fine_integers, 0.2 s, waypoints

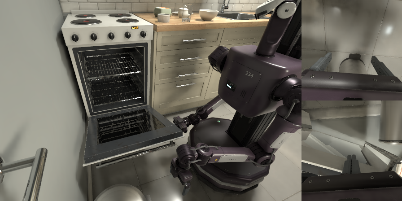R 385 -186 338, 100 1 -9, -2 100 -3, 1. L 481 146 324, 5 4 -100, -3 100 4, 110. Camera 758 446 1091, -29 -75 -59, -94 35 3
38516,-18565,33790,-334,16584,-112,78,48057,14576,32413,-484,30941,621,11000

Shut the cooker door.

39005,-16844,37861,-490,15708,-337,500,48043,14611,32438,-459,30985,508,11000
